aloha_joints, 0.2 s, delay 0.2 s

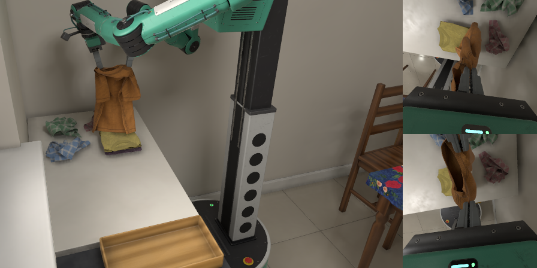R joints -9 21 -20 140 12 -112 31, 346 -215 1105, 20 -1 -98, -1 -100 1, 2. L joints 60 -14 -82 66 69 -95 78, 461 -220 1104, -21 2 -98, 0 -100 -2, 3. Torso joints 944. Base. Camera 680 1265 1633, -36 -79 -49, -92 38 7
[1.044, -0.240, -1.433, 1.151, 1.198, -1.649, 1.356, 0.03, -0.162, 0.371, -0.345, 2.441, 0.202, -1.957, 0.543, 0.02, 0.944, 0.000, 0.000, 0.000]

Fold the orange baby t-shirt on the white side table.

[1.039, -0.189, -1.427, 1.217, 1.199, -1.661, 1.366, 0.02, -0.133, 0.335, -0.404, 2.436, 0.157, -1.989, 0.565, 0.02, 0.944, 0.000, 0.000, 0.000]
